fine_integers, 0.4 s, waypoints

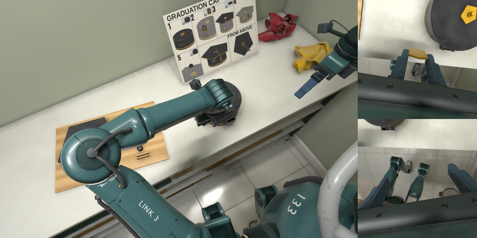R 394 -193 252, 1 25 -97, 39 -89 -23, 110. L 426 103 151, 19 -3 -98, 10 -99 5, 33. Base. Camera 139 246 754, 47 -7 -88, -28 -96 -7
39364,-19340,25158,-28357,-5689,-919,11000,42626,10295,15086,30816,1677,3003,3280,0,0,0

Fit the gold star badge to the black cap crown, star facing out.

39380,-19324,25128,-28348,-5689,-917,11000,42950,1312,13882,30520,2364,3033,2231,-12,9,0
